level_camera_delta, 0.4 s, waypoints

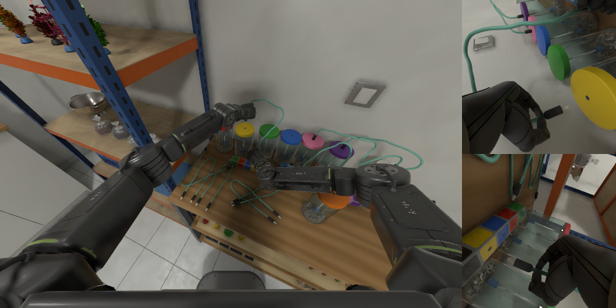R 129 555 488, 45 39 80, -86 -4 51, 0, tips 15 31 90, 16 45 92, 6 38 53, -9 36 47, -18 35 43. L 73 411 609, 2 48 88, -100 2 1, 0, tips 15 -30 91, 16 -44 93, 5 -38 53, -9 -37 47, -18 -35 42. Base. Head 0 49. Camera 672, 0 75 66, 100 0 0

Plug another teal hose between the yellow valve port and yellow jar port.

R499499500t504527477i507474474m500500500r500500500l500500500 L500500498500500500500t501487493i503513491m500500500r500500500l501501501 B500500500 E501500
